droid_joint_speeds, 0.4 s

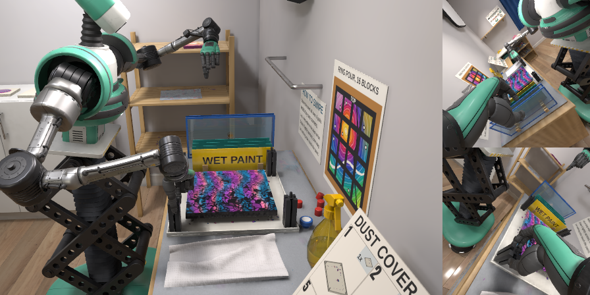R joints -19 55 30 115 99 -96 -80, 312 -358 101, 0 2 -100, -1 100 2, 24, tips 15 27 124, 24 66 125, 6 66 125, -10 43 56, -22 42 51. L joints 58 73 -29 104 130 -93 -59, 400 259 315, -2 -21 -98, 9 97 -21, 14, tips 15 -27 125, 15 -67 125, 6 -43 74, -10 -40 66, -21 -39 60. Torso joints 237. Base. Camera 415 -1202 613, 2 92 -39, 100 -3 -2

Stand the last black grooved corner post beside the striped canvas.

[0.00, 0.00, 0.02, 0.02, 0.01, -0.01, 0.02, 1.00, -0.003, -0.026, 0.013, 0.000, 0.012, 0.003, 0.001, 0.012, 0.005, 0.000, 0.000, 0.000, 0.000, 0.000, 0.000, -0.01, 0.01, 0.00, 0.00, 0.01, 0.00, -0.01, 0.86, 0.000, 0.000, 0.000, 0.000, 0.000, 0.000, 0.000, 0.000, 0.000, 0.000, 0.000, 0.000, 0.000, 0.000, 0.000, 0.000, 0.000, 0.000, 0.000]
